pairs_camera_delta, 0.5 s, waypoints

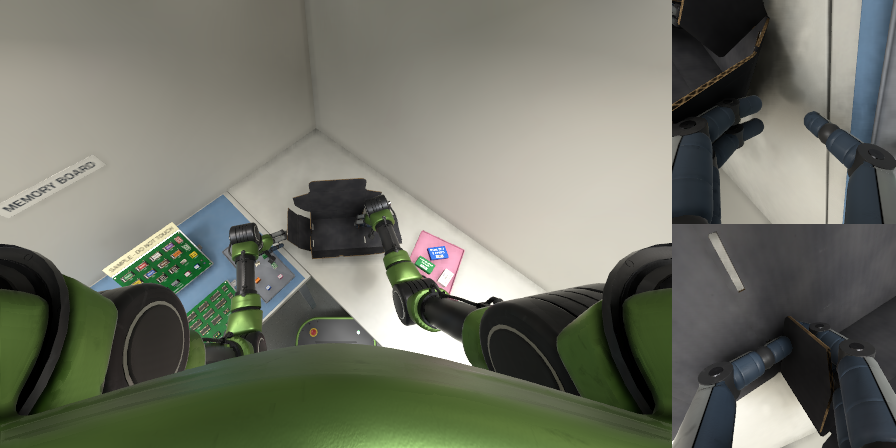R 112 1 1035, -42 17 89, -88 -30 -35, 0, tips 0 -1 140, 12 13 147, -12 11 147. L -211 71 954, 53 -4 84, -64 64 43, 37, tips 0 27 146, 12 -28 147, -12 -26 146. Base. Head 0 63. Camera 938, 0 -45 -89

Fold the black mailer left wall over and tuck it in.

R: position x=-1 y=+5 z=+8 rotation rx=-0.6 ry=+0.0 rz=-0.7 grip=+1 thumb thumb_x=+0 thumb_y=+4 thumb_z=-1 index index_x=+0 index_y=-16 index_z=-6 middle middle_x=+0 middle_y=-13 middle_z=-5 | L: position x=+30 y=+12 z=-10 rotation rx=-0.7 ry=-13.2 rz=-22.0 grip=+17 thumb thumb_x=+0 thumb_y=+9 thumb_z=+0 index index_x=+0 index_y=-13 index_z=-1 middle middle_x=+0 middle_y=-9 middle_z=+0 | base forward=+0 left=+0 turn_left=+0.0 | head pan=+0.2 tilt=+0.0
